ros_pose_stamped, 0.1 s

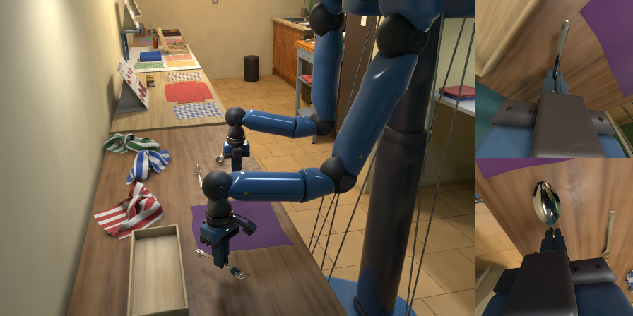R 386 -247 856, 1 -1 -100, 100 -7 1, 6. L 530 245 860, 0 0 -100, -79 -61 0, 7. Base. Camera 647 1065 1540, -18 -89 -42, -98 21 -2
right_pose: {position: {x: 0.3857, y: -0.2471, z: 0.8563}, orientation: {x: 0.730, y: 0.684, z: 0.000, w: 0.004}}
right_gripper: {position: 0.0061}
left_pose: {position: {x: 0.5302, y: 0.2450, z: 0.8595}, orientation: {x: -0.896, y: 0.443, z: -0.001, w: 0.002}}
left_gripper: {position: 0.0067}
base: {forward: 0.0000, left: 0.0000, turn_left: 0.000}

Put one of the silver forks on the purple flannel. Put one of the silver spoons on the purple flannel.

right_pose: {position: {x: 0.4006, y: -0.2126, z: 0.8600}, orientation: {x: 0.727, y: 0.687, z: 0.001, w: -0.001}}
right_gripper: {position: 0.0047}
left_pose: {position: {x: 0.5192, y: 0.2453, z: 0.8632}, orientation: {x: -0.927, y: 0.376, z: 0.000, w: 0.002}}
left_gripper: {position: 0.0047}
base: {forward: -0.0001, left: 0.0000, turn_left: 0.000}
